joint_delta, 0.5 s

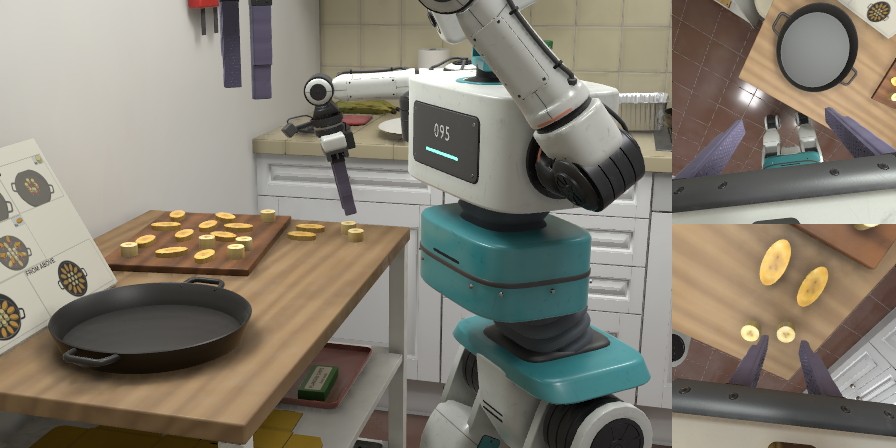R joints 84 135 -88 109 91 -100 -10, 50 -606 61, -22 6 -97, -27 -96 0, 49. L joints 147 -14 -135 38 -15 109 -140, 440 -19 405, 0 0 -100, 0 -100 0, 128. Torso joints 342. Base. Camera 804 1228 556, -36 -90 -26, -93 37 -1

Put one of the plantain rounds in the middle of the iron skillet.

R506498438495476554498499 L500501500501500499500500 B500500500
